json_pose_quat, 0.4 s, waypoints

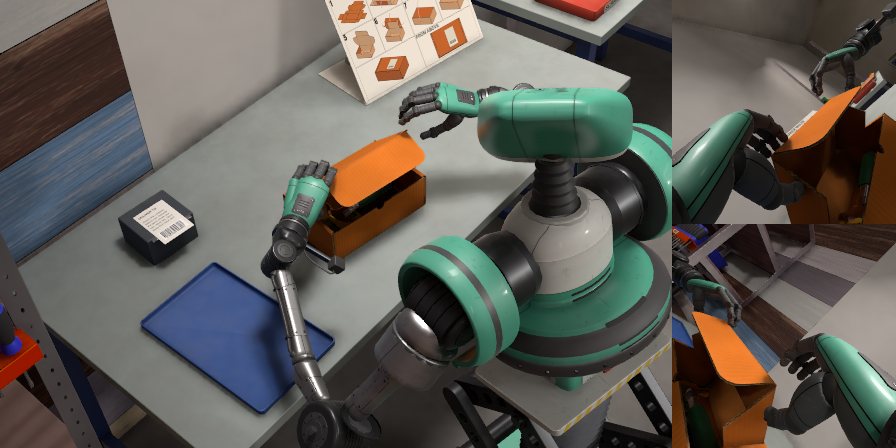R 541 -134 980, 53 59 -61, 24 59 77, 55, tips 15 12 124, 21 84 125, 3 82 125, -12 78 122, -28 82 110. L 538 107 953, 57 -61 -54, -16 56 -81, 53, tips 15 -14 124, 21 -84 125, 4 -79 125, -12 -75 122, -27 -77 109. Base. Camera -550 808 2140, 59 -39 -70, -60 -79 -6
{"right": {"position": [0.541, -0.134, 0.980], "rotation": [0.201, 0.227, 0.869, 0.390], "gripper": 0.055, "thumb": [0.015, 0.012, 0.124], "index": [0.021, 0.084, 0.125], "middle": [0.003, 0.082, 0.125], "ring": [-0.012, 0.078, 0.122], "little": [-0.028, 0.082, 0.110]}, "left": {"position": [0.538, 0.107, 0.953], "rotation": [0.235, -0.209, 0.852, -0.418], "gripper": 0.053, "thumb": [0.015, -0.014, 0.124], "index": [0.021, -0.084, 0.125], "middle": [0.004, -0.079, 0.125], "ring": [-0.012, -0.075, 0.122], "little": [-0.027, -0.077, 0.109]}, "base": [0.000, 0.000, 0.000]}

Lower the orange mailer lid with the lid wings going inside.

{"right": {"position": [0.538, -0.127, 0.997], "rotation": [0.140, 0.327, 0.886, 0.298], "gripper": 0.084, "thumb": [0.015, -0.003, 0.124], "index": [0.021, 0.097, 0.125], "middle": [0.004, 0.097, 0.125], "ring": [-0.012, 0.096, 0.122], "little": [-0.027, 0.096, 0.107]}, "left": {"position": [0.538, 0.107, 0.952], "rotation": [0.238, -0.208, 0.851, -0.419], "gripper": 0.049, "thumb": [0.015, -0.016, 0.124], "index": [0.021, -0.080, 0.126], "middle": [0.004, -0.078, 0.125], "ring": [-0.012, -0.076, 0.122]}, "base": [0.000, 0.000, -0.001]}
